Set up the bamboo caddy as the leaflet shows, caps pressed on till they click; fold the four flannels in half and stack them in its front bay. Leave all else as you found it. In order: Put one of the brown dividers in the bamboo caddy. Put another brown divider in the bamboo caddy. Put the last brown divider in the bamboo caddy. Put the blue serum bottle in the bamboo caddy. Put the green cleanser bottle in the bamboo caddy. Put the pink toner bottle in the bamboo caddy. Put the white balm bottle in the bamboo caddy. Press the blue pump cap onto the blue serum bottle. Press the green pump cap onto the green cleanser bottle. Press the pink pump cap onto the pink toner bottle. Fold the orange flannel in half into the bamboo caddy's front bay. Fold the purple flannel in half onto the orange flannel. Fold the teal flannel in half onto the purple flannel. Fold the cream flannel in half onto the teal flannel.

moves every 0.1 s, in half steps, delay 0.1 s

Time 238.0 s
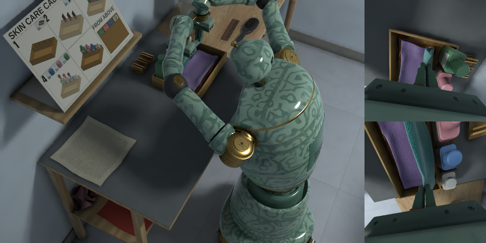C553 R516841623496600502411495546005e588796639 L496842583496600502411495546005e493797510

R520516487504500507500 L520516489504500507500
R520518489504500509500 L519518491504500509500
R519518491504498509500 L519516491504500509500
R519516491504500509500 L519516491504500509500
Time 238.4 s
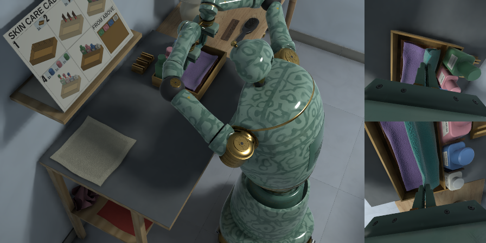C553 R520845621490599505412488546005e594800641 L501846581490599505412488546005e490797507

R520516489504500509500 L517518490506500510500
R518518488506500510500 L517518490506500510500
R517520490506500510500 L519518491506500510500
R517520490504500509500 L519518491504500507500
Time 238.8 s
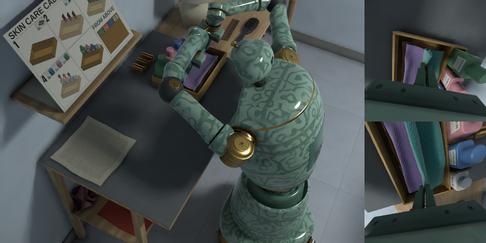C553 R525850618482598509413480545005e601804643 L505850579482598509413480545005e489797506

R517518490504500509500 L517518490504500507500
R517518490506500508500 L517518490506500510500
R519518491506500508500 L517518492506500510500
R519518491504500509500 L517518492504500509500
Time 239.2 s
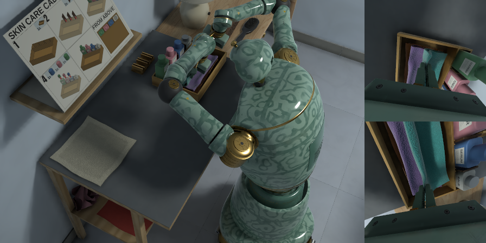C553 R528854617476596512414473544005e605807643 L508854577476596512414473544005e488797505

R517518490504500509500 L517518490504500509500
R517518490504500507500 L517516490504500509500
R515516490504500507500 L517514492504500507500
R512512493502500507500 L514512493505500505500
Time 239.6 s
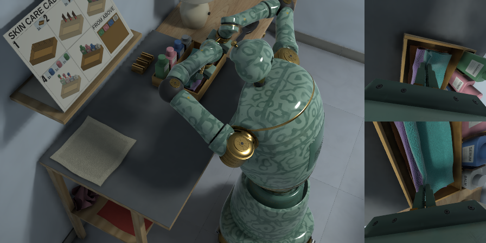C553 R531858615470594516416467543005e610810643 L512858575470594515416466543005e489796506

R510508494501500504500 L512510495503500505500
R507504496501500502500 L507504496
hold
L501500498
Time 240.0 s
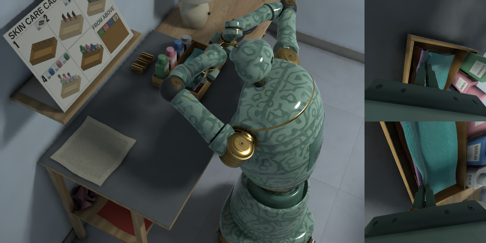C553 R534860614467593517417463543005e613812643 L514860574467593517418463543005e490796507

hold
hold
hold
L500498500501500502500
R502498499 L502498499
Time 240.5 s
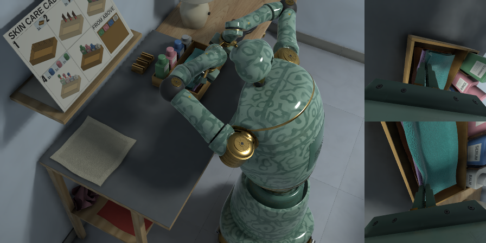C553 R534860614467593517417463543005e613812643 L514861574467593517418463543005e490796507

L502496499503500505500
R502498499 L502496499503500505500
R502498499 L502498499503500505500
L505498497502500507500
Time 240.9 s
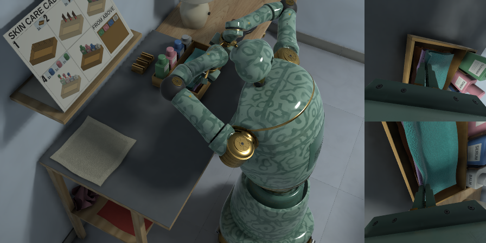C553 R534860614467593517417463542005e614812643 L514860574464592518419460542005e491795507

R502498499 L505498497504500507500
R504498499 L502496499504500507500
L502496499503500505500
R502498499 L505496497503500505500
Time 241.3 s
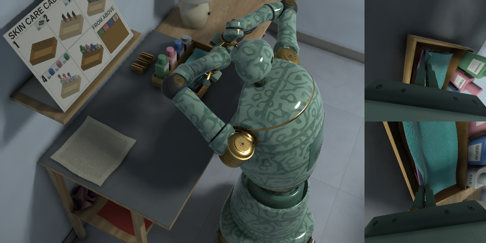C553 R534860614467593517417463542005e614812643 L515860574460589521421455541005e492793508

L505496497502500507500
R502498499 L504496499502500507500
R504500499 L502498499503500505500
L501498498503500505500
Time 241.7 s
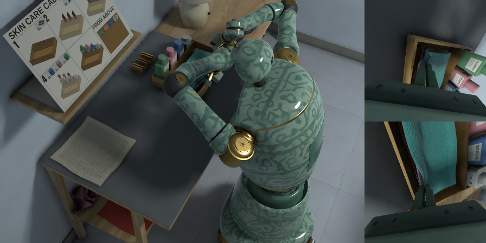C553 R535860614467593517417463543005e614812643 L515860573457587522422451540005e493792508

R502498499 L501498498503500505500
L502498499
L502498499
hold
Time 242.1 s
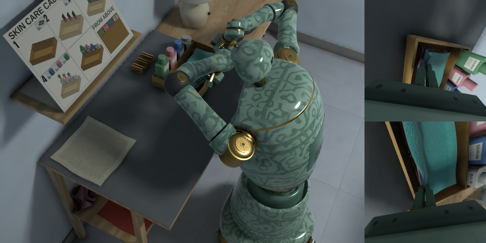C553 R535860614467593517417463543005e615812643 L516859573454586523424449540004e494791509

hold
R501500498500500500513 L501498498500500500513
hold
hold
hold
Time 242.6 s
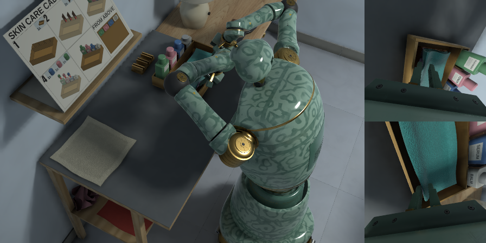C553 R535860613467593517417463543018e615812643 L516859573455586523424449540018e494791509

hold
hold
R505490497 L507494498
R507482496 L512486495
R510470494 L517476490
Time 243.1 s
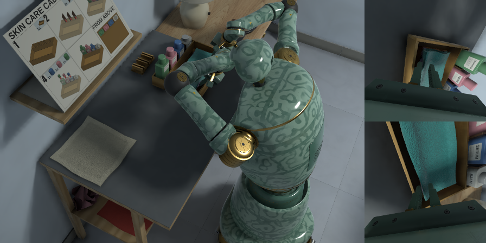C553 R536858613467593517417463543018e615812643 L517858573454586523424449540018e494790509

R510464494 L520470489
R507460496 L517464492
R504458499 L509460496
R501458498 L505458497
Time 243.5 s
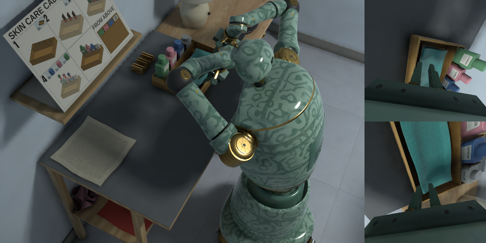C553 R537850612467593517417463543018e616810642 L520851571454586523424449540017e497784507

R501462498 L505462497
R500468500 L503468497
R502480501 L502480499
R501490498 L501490498
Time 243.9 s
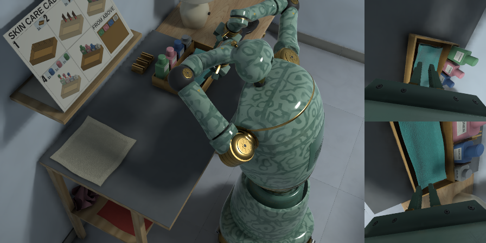C553 R537844612467593517417463543018e615808642 L520845571454586523424449540017e498781506

R501496498
hold
L502498501
B500501500
B501507503
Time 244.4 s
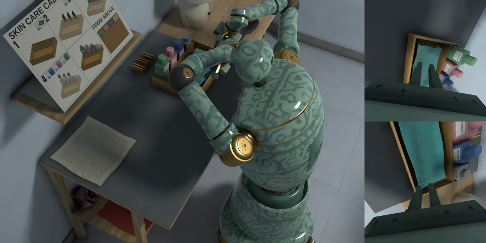C553 R537843612467593517417463543018e615807642 L520844571454586523424449540017e498780505

B503519507
L497500495 B505533512
B506545516
B507554520
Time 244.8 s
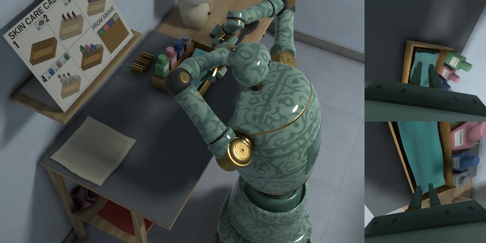C553 R531843605467593516417463541018e607807636 L515844563454586522423449538017e494780497

B508560522
B508561522
B507559522
B507553520
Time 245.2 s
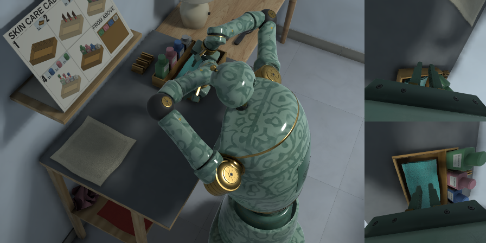C553 R507843575466593514414463535018e579807610 L494844532452586519420449532017e477780462

B506544517
B504532512
B503519507
hold
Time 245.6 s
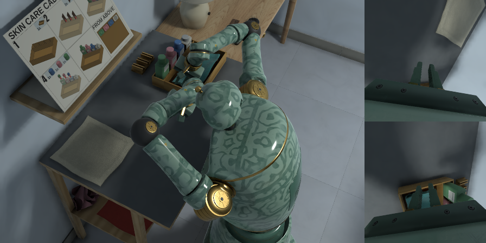C553 R495843557465593512412463531018e568807598 L483844514452586517419449529017e470780446

hold
hold
hold
hold
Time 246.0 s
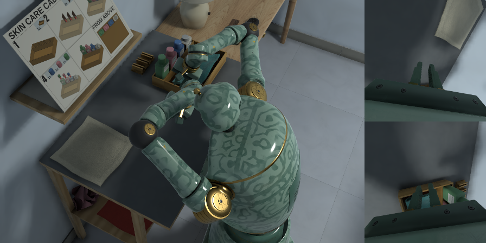C553 R494843556465593512412463531018e566807596 L483844513452586517419449529017e469780445

hold
hold
R494500484499502498533 L492500485499502498533
R488504468499502496500 L481504472498502493500
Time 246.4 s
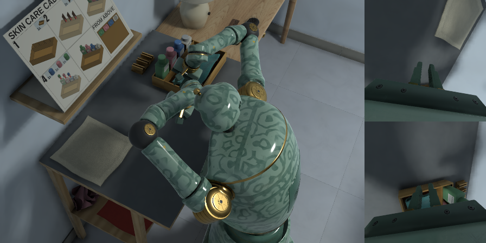C553 R494843556465593512412463531020e564806596 L482844512452586517419449529020e468780443

R479506453498504493500 L468506456497504489500
R476508444496506493500 L462506448493504488500
R471508436496506491500 L460508442493506486500
R471508432496504491500 L456508439494506484500
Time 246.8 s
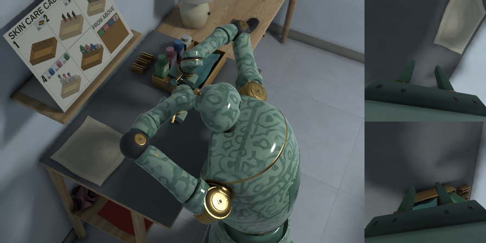C553 R490845547470595511412468534051e554803595 L476845504458590516416455532050e462783435

R469508430496506491500 L455508436492506483500
R471510432496506491500 L455508436492506485500
R471510432494506490500 L455508436492504485500e471534424
R469508430494506490500 L455508436492504485500e477534425
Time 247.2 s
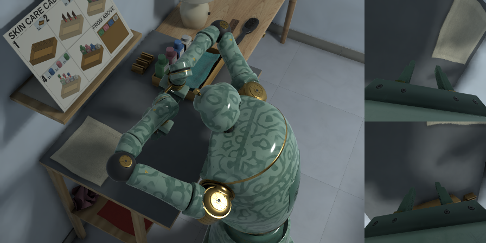C553 R483847532477597510411475539051e534798588 L467847491470595513414468538050e453789418

R467508431496506493500 L455510436492506485500e482536429
R468510433496506493500 L455508436492506485500e488532430
R465514439494504490500 L452510441493504486500
R457516445494504490500 L448514447493504488500
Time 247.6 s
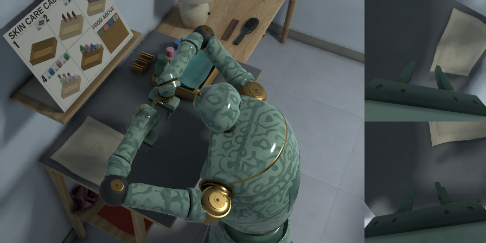C553 R476849517485598508412483544051e517798578 L457849477482598508412480544050e449797402

R448520455496504493500 L446522454493504488500
R444526462495504495500 L440526461494504490500
R441528466493504494500 L437528466494504492500
R438528469494504492500 L436528468494504492500
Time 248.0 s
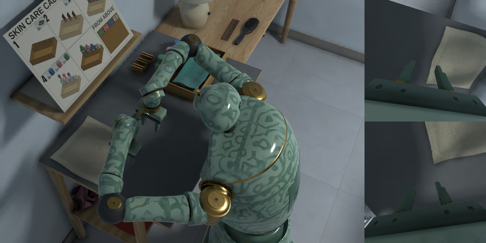C553 R465854506492600505412491547051e505800567 L445853467492600505412490547050e448804392

R437526473496504493500 L437528471496502493500
R438526477495502495500 L436526475496502493500
R437522489497502497500 L435522487495502495500
R434518505 L435518503497502497500
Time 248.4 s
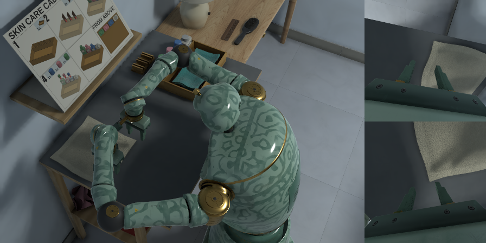C553 R450861499499600501413499550051e496806555 L429860460499600501413499550050e447811390

R432512521 L433514519
R432508531499500502500 L432510529
R432506538 L432506536
R431506540 L432506538
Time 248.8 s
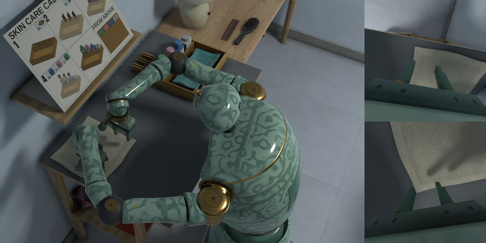C553 R436864503500600500414500551051e492807548 L414863464501600500414501550050e446814401

R438504537 L439506535
R446502531 L448506532
R458502526 L460504525
R470502519 L472500519
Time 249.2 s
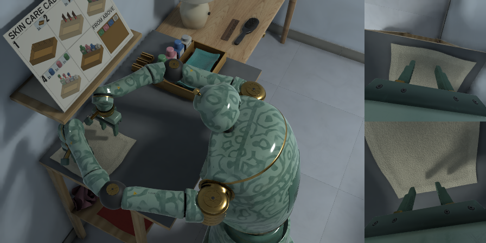C553 R424865509501600500414501551051e490809541 L403865470501600500414501550050e446816413

R484498512 L486498513
hold
hold
L500496500500500500500
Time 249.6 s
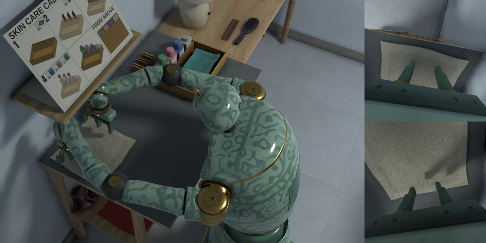C553 R420865512500600500414500550051e488810537 L399866473500600500414500550050e447817419

hold
L502498501
R500500500 L502500501
R500512500500502500500 L498512501500502500500
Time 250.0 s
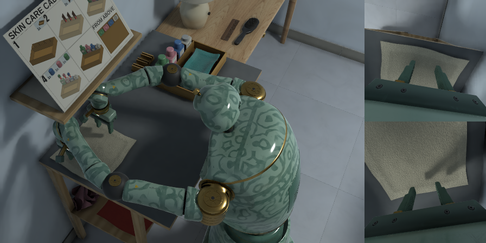C553 R420865512500600500414500550051e488810538 L399865473500600500414500550050e447817419

R501524498500504500500 L495524503500504500500
R500530500500506500500 L493532502500506500500
R500526500 L493528502
R502514501500504500500 L497516503
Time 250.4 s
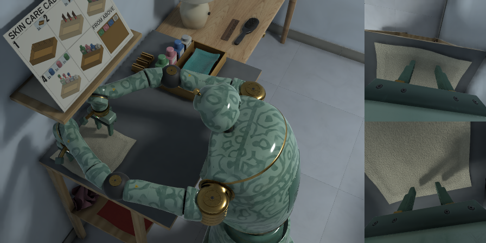C553 R420870512500600500415500553051e488812537 L397870473500600500415500553050e447819421

L500504500500502500500
L502498499
R501498498
hold
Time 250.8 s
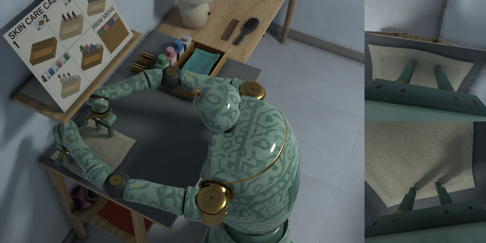C553 R420872512500600500416500554051e488813538 L397872473501600500416501554050e448821422

hold
hold
R502500501 L500500500
R502504501 L500504500
R502504501 L502504501
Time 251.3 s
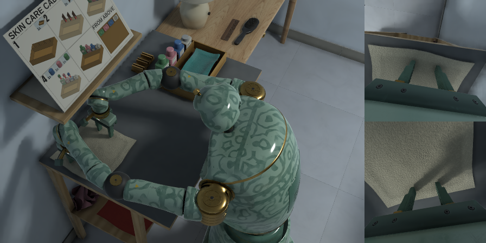C553 R420872512500600500416500554051e488814537 L397873473500600500416501554050e448821422

R502504499 L502504501
R501504498 L502504501
R500504500 L502504501
R500504500
